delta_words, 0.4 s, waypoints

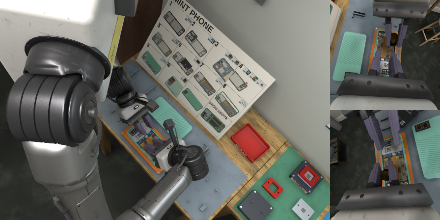R 75 986 287, -59 68 44, 72 19 67, 18. L 47 971 345, 52 65 -56, -73 0 -68, 23. Base. Camera 1054, 10 92 39, 99 -11 0

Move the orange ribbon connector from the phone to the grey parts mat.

R left 8 down 28 near 4 tipleft 1 close 18 L right 10 down 46 near 10 tipaway 1 tipleft 1 B500500500
